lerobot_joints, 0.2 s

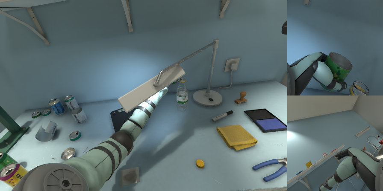R joints 82 21 -23 140 41 -101 156, 389 47 550, 26 96 13, 90 -29 33, 81, tips 13 -10 103, 18 89 104, 3 90 105. L joints 47 34 9 69 6 -37 99, 756 457 202, 89 -23 -39, -36 -89 -29, 59, tips 12 -5 104, 18 -82 106, 3 -71 105. Torso joints 189. Camera 164 66 566, 54 63 -56, 69 -71 -14
{"right_j1.pos": 81.8, "right_j2.pos": 20.9, "right_j3.pos": -23.2, "right_j4.pos": 139.8, "right_j5.pos": 40.6, "right_j6.pos": -101.2, "right_j7.pos": 156.3, "right_grip.pos": 100, "right_thumb_x.pos": 12.6, "right_thumb_y.pos": -10.3, "right_thumb_z.pos": 103.3, "right_index_x.pos": 17.8, "right_index_y.pos": 89.0, "right_index_z.pos": 104.3, "right_middle_x.pos": 3.4, "right_middle_y.pos": 89.6, "right_middle_z.pos": 105.3, "left_j1.pos": 47.4, "left_j2.pos": 34.0, "left_j3.pos": 8.6, "left_j4.pos": 68.7, "left_j5.pos": 5.9, "left_j6.pos": -37.0, "left_j7.pos": 99.2, "left_grip.pos": 73, "left_thumb_x.pos": 11.8, "left_thumb_y.pos": -4.9, "left_thumb_z.pos": 104.2, "left_index_x.pos": 17.8, "left_index_y.pos": -82.0, "left_index_z.pos": 106.4, "left_middle_x.pos": 3.2, "left_middle_y.pos": -70.7, "left_middle_z.pos": 105.3, "t1.pos": 189.1}

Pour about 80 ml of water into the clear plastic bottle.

{"right_j1.pos": 81.8, "right_j2.pos": 20.9, "right_j3.pos": -23.2, "right_j4.pos": 139.8, "right_j5.pos": 40.6, "right_j6.pos": -101.2, "right_j7.pos": 156.3, "right_grip.pos": 100, "right_thumb_x.pos": 12.6, "right_thumb_y.pos": -10.3, "right_thumb_z.pos": 103.3, "right_index_x.pos": 17.8, "right_index_y.pos": 89.0, "right_index_z.pos": 104.3, "right_middle_x.pos": 3.4, "right_middle_y.pos": 89.6, "right_middle_z.pos": 105.3, "left_j1.pos": 47.1, "left_j2.pos": 34.0, "left_j3.pos": 7.7, "left_j4.pos": 68.9, "left_j5.pos": 1.4, "left_j6.pos": -34.9, "left_j7.pos": 97.8, "left_grip.pos": 55, "left_thumb_x.pos": 12.8, "left_thumb_y.pos": -15.7, "left_thumb_z.pos": 104.2, "left_index_x.pos": 17.8, "left_index_y.pos": -78.8, "left_index_z.pos": 107.1, "left_middle_x.pos": 3.4, "left_middle_y.pos": -67.2, "left_middle_z.pos": 105.0, "t1.pos": 189.1}
